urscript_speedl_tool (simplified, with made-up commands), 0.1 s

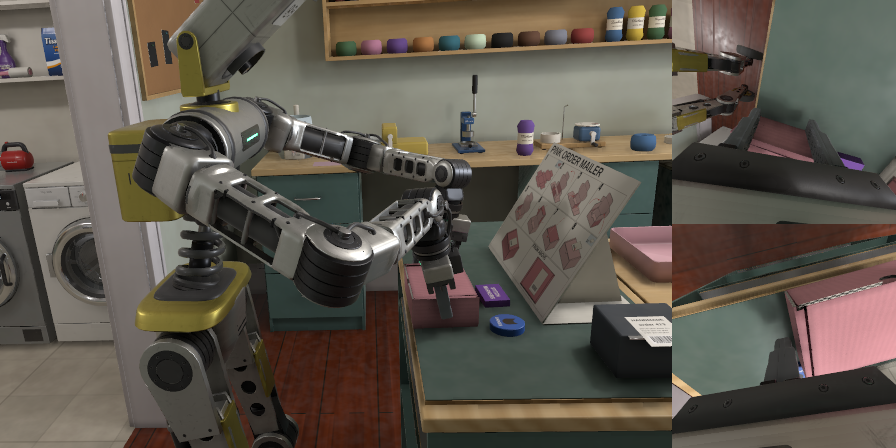R 174 461 923, 21 97 10, 2 -10 99, 0. L 185 463 1144, -21 98 0, 98 21 -2, 64. Base. Camera 1375, -2 30 95, 100 5 0

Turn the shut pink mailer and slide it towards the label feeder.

right: speedl(in_tool([0.005, 0.027, 0.015, 0.00, 0.00, 0.00]), a=5)
right: rq_move(255)
left: speedl(in_tool([-0.034, 0.002, 0.003, 0.00, 0.00, 0.00]), a=5)
left: rq_move(107)
set_base([0.000, 0.000, 0.00])
